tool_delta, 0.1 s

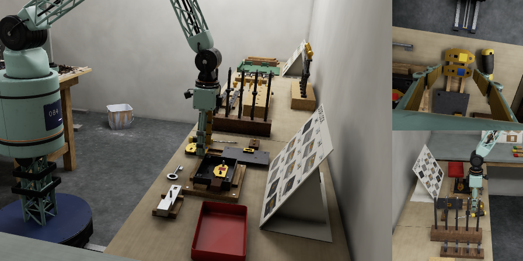R 55 564 1330, 0 100 0, 23 0 97, 103. Base. Camera 1362, 1 35 93, 100 -4 0

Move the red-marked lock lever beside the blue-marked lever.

R500500499500500500501 B500500500
